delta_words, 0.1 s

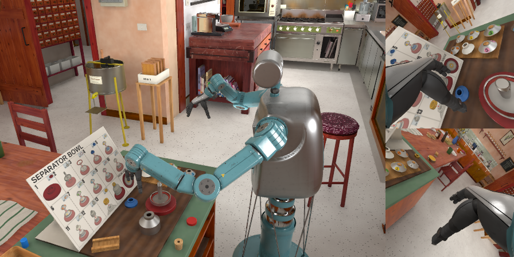R 23 687 1583, 0 100 0, -96 0 29, 96, tips 15 -12 123, 21 106 124, 4 106 125. L -253 779 1080, 1 100 1, 52 0 -85, 92, tips 15 7 124, 21 -100 125, 4 -100 125. Base. Camera 1697, -1 44 90, 100 1 0

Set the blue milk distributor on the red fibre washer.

R right 0 tipaway 0 L left 23 down 23 away 2 ccw 1 open 1t500500500i500500500m500500500 B500500500
